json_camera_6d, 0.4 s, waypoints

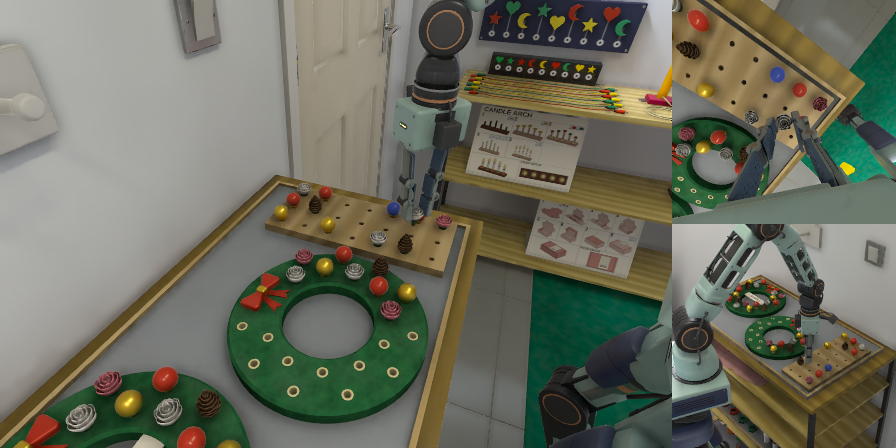R 137 -32 679, -2 80 60, 90 -25 36, 28. Base. Camera 471, 1 -81 -59
{"arm": {"position": [0.137, -0.032, 0.679], "rotation": [-0.434, -0.545, 0.717, 0.901, -0.249, 0.356], "gripper": 0.028}, "base": [0.000, 0.000, 0.000]}

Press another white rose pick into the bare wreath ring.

{"arm": {"position": [0.127, -0.006, 0.607], "rotation": [-0.649, -0.459, 0.607, 0.761, -0.382, 0.525], "gripper": 0.016}, "base": [0.000, 0.000, 0.000]}
